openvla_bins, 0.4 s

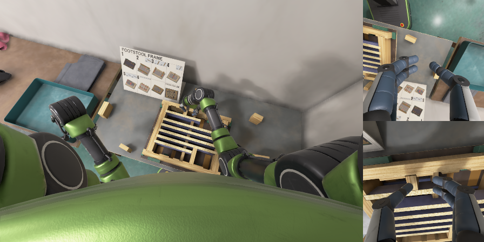R 51 -60 978, 3 38 93, 95 26 -14, 39, tips 0 -30 146, 12 26 146, -12 26 146. L -419 38 697, 0 36 93, -99 -14 6, 22, tips 0 21 146, 12 -18 146, -12 -19 147. Base. Head 0 69. Camera 1778, 0 -36 -93

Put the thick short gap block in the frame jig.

148 61 123 153 141 146 101 128 128 127 128 131 128 128 131 128 128 128 128 128 128 128 44 128 128 128 128 128 128 128 128 128 128 128 128 128 128
